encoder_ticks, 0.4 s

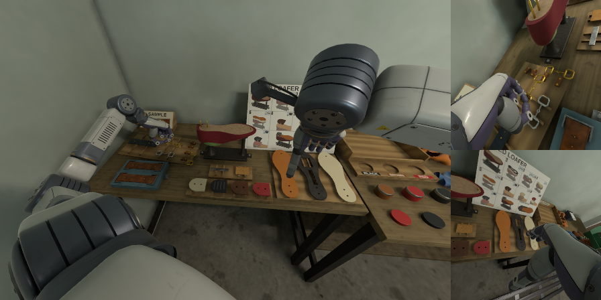R joints 110 7 -83 107 -104 100 -82, 443 84 263, 0 0 -100, 100 0 0, 96, tips 15 -12 123, 21 106 124, 4 106 125, -13 107 122, -28 104 102. L joints -16 61 43 88 80 -85 -24, 395 614 68, -10 -11 -99, -99 12 9, 0, tips 17 -39 106, 19 -52 108, 6 -45 65, -10 -42 58, -22 -41 53. Torso joints 593. Base. Head 38 42. Camera 116 52 532, 59 46 -66, 61 -79 0
3302,2130,1108,3270,859,3182,1114,96,15,-12,123,21,106,124,4,106,125,-13,107,122,-28,104,102,1861,2744,2543,3049,2957,1079,1770,0,17,-39,106,19,-52,108,6,-45,65,-10,-42,58,-22,-41,53,593,0,0,2048,2480,2521

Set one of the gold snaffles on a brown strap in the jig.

3301,2129,1107,3271,858,3181,1115,96,15,-12,123,21,106,124,4,106,125,-13,107,122,-28,104,102,1718,2578,2812,3156,2954,1033,1686,0,18,-44,104,20,-45,104,6,-45,64,-11,-43,57,-22,-42,52,594,0,0,2048,2479,2521
